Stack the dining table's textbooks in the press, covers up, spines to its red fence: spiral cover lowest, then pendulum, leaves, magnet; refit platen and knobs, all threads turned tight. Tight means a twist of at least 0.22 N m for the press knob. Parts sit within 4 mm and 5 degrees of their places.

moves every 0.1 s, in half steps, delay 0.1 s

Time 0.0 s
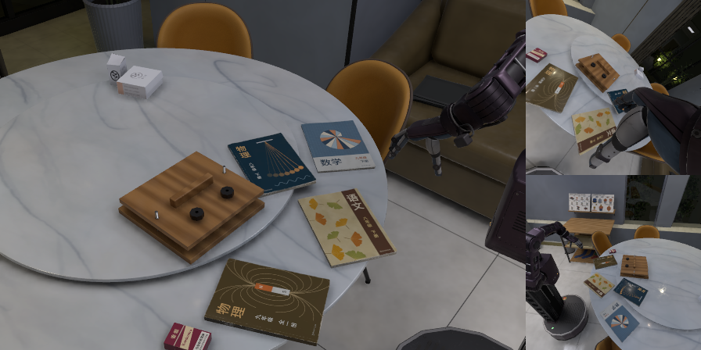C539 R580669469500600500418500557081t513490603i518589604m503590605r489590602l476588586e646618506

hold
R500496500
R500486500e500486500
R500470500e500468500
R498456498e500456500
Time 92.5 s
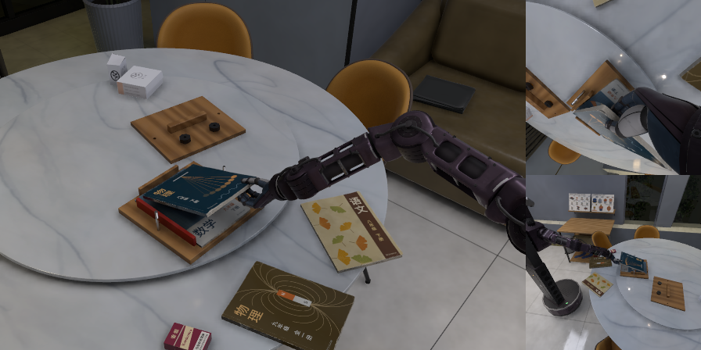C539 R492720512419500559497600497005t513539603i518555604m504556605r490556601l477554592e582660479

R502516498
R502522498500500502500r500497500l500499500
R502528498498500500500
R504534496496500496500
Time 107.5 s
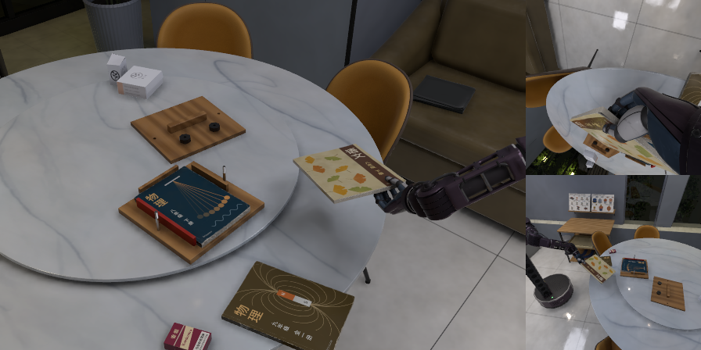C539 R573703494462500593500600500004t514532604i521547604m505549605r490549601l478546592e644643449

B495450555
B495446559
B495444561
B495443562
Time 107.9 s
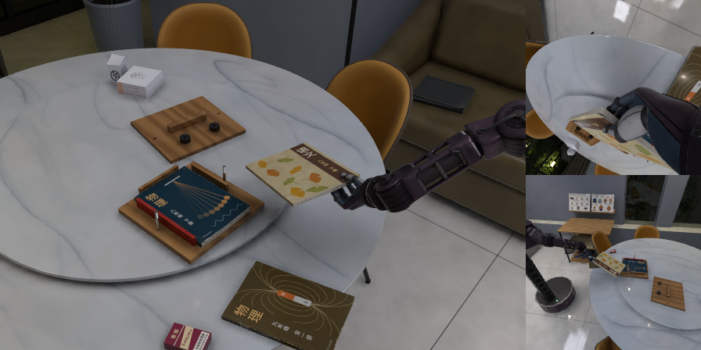C539 R546703496448500585500600500004t514531604i524546604m505549605r490549601l479547592e624643463

B495445560
B495449556
B496455549
Rt505536477i493485492 B496462541
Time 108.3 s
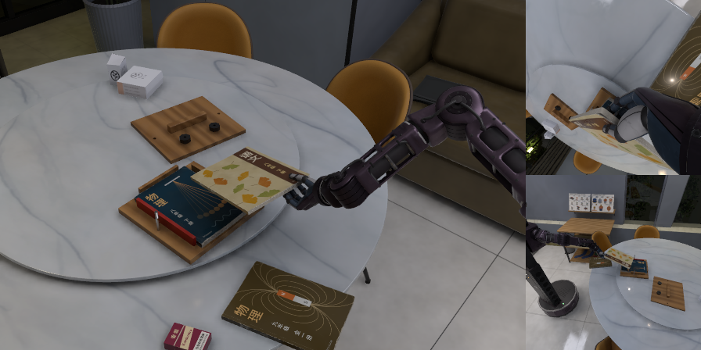C539 R517703494434500575500600500004t514531604i524546604m505549605r490549601l479547592e600643475

B497470533
B497480523
B498490512
Ri500484493r500498500
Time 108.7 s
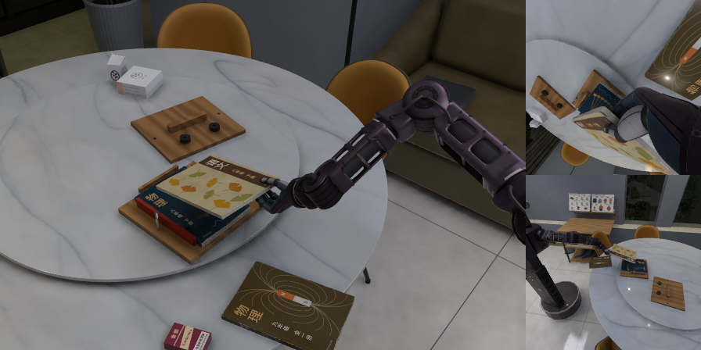C539 R503703490427500569500600500004t513532604i516548604m504549605r490549601l479545592e585643479

hold
hold
Rt506535478r500497499l500499499
hold
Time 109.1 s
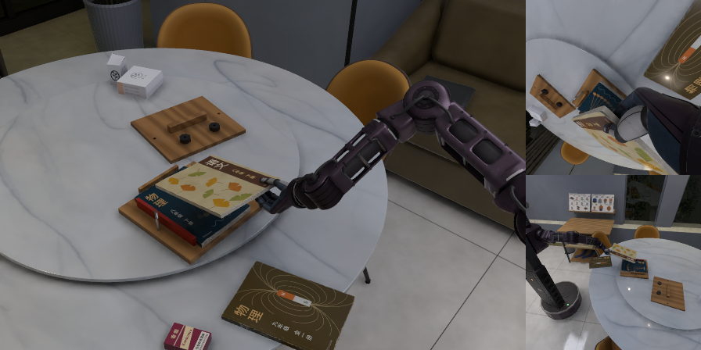C539 R503703490427500569500600500004t513532604i514548604m504549605r490548602l479545591e584643479

hold
Rm500487493l499500500
hold
hold
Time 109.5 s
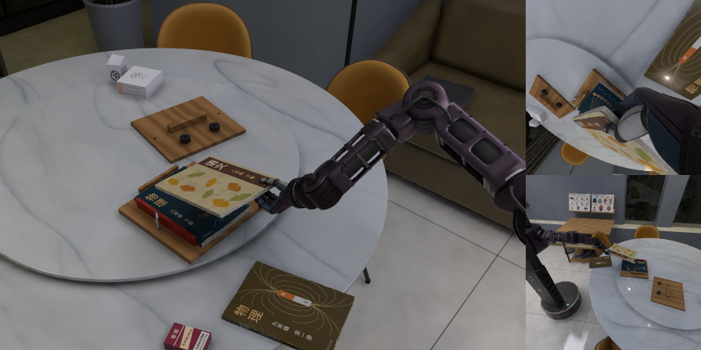C539 R503703490427500569500600500004t513532604i514548604m503549605r489548601l478545591e584643479

R502498500
R503500508500498502500
R503502520500494502500
R504504534502490502500
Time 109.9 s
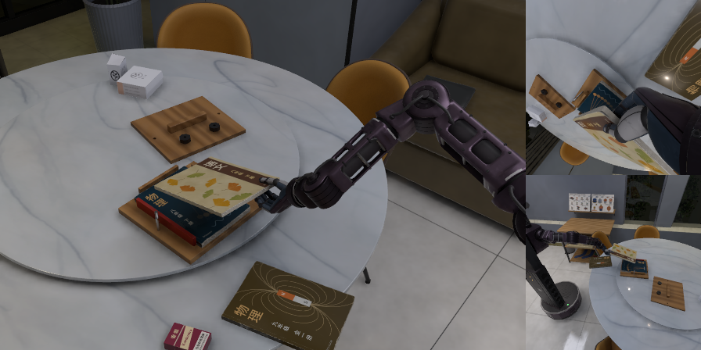C539 R503703491426500568500600500004t513532604i514548604m503549605r489548601l478545591e585643479

R507506544502488502500
R507506540500490502500t505535478m501487494
R506504528500492502500
R503500512
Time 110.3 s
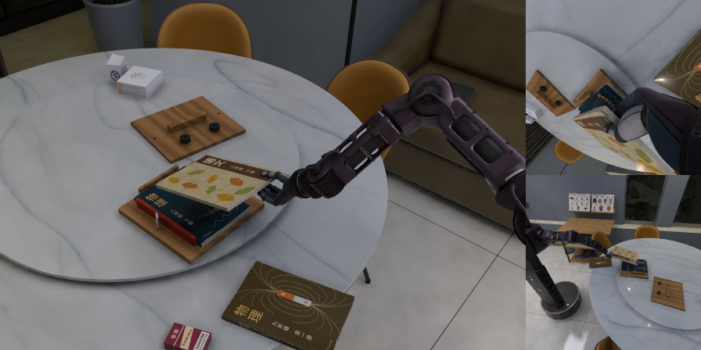C539 R504705500422500562500600500004t513532604i514548604m503549605r489548601l478545591e587640480

R502496502
R502496498
hold
hold
